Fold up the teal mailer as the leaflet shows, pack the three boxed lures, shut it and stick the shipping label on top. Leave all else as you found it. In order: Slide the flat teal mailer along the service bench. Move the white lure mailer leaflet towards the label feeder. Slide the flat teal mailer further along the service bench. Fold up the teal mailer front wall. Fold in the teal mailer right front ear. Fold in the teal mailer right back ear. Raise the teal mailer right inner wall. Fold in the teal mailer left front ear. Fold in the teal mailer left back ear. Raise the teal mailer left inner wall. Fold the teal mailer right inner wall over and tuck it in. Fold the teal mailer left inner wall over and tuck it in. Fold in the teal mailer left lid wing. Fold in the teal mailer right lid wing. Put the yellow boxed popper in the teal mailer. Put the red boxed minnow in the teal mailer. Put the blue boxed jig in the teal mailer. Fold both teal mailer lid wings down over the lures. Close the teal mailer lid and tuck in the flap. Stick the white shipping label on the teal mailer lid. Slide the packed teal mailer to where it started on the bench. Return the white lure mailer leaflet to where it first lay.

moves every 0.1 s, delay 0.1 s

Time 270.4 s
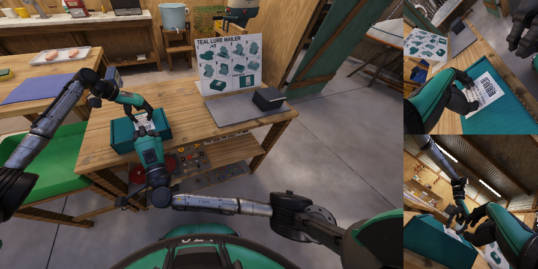C550 R447594326465544583482410540017t515531625i524563625m506562625r490540566l479539560e554598269 L431602359499600500409499459037t513479625i524427625m506428625r490460566l478461559e395570272 E497546

L512490471500497500500t503499500m500499500e482501477
L516497466m500504498
L511505478
L504509493t501499500
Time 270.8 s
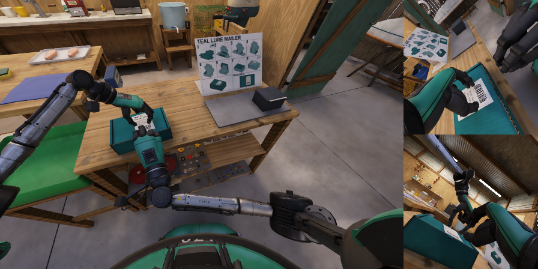C550 R447594326465544583482410540017t515531625i524563625m506562625r490540566l479539560e554598269 L435599349499600500411499455039t514480624i524427625m507424626r490460566l478461559e390570264 E497546

L501511499m499501500
L500509500
Lm500501500
L499498500
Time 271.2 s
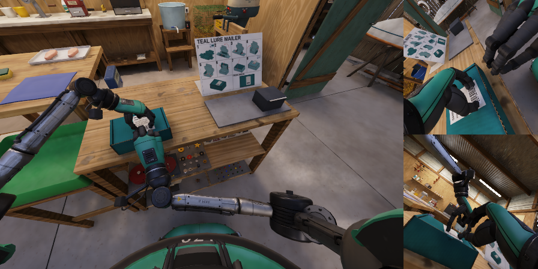C550 R447594326465544583482410540017t515531625i524563625m506562625r490540566l479539560e554598269 L436603347499600500411499455037t515479624i524427625m506427625r490460566l478461559e389571262 E497546

R500500500 L500489500
L499475503
L497463507
L494460513
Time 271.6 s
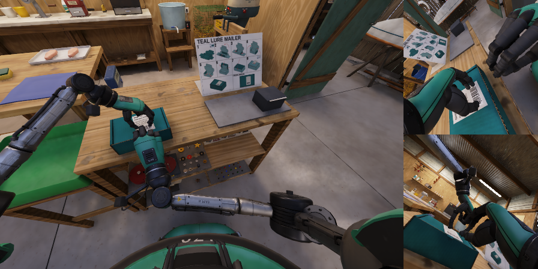C550 R447594326465544583482410540017t515531625i524563625m506562625r490540566l479539560e554598268 L436598347499600499411499455037t515479624i524427625m507428625r490460566l478461559e389570263 E497546

L492465517
L492477516
L496489509
hold
